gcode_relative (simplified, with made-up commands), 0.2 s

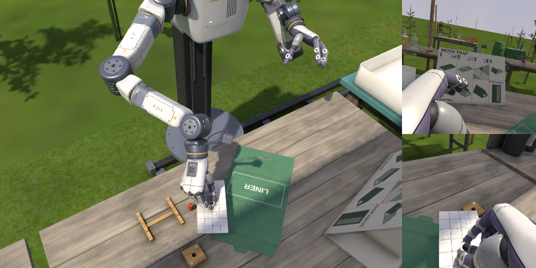R 715 -419 74, 36 23 -90, 53 -85 0, 5, tips 16 32 124, 16 60 126, 6 44 65, -10 42 58, -22 41 53. L 508 67 246, 54 -64 -54, -84 -41 -36, 96, tips 15 12 123, 21 -106 124, 4 -106 125, -13 -107 122, -28 -104 102. Base. Camera 1143 -701 923, -58 34 -74, 52 86 -1

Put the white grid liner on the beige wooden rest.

T1 G91 G1 X-13.4 Y-33.9 Z5.3 A-0.2 B0.3 C-8.5 S0.0
